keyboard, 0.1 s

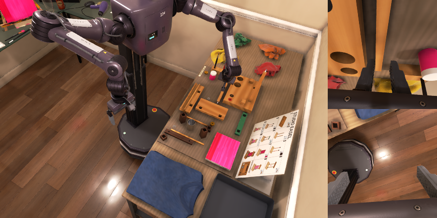R -161 852 610, 0 100 0, -70 0 -72, 110. L 486 1137 1129, 25 81 52, -89 -2 45, 24. Base. Camera 2000, 3 80 61, 100 -3 0

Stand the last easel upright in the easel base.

L> d3 f6 w3
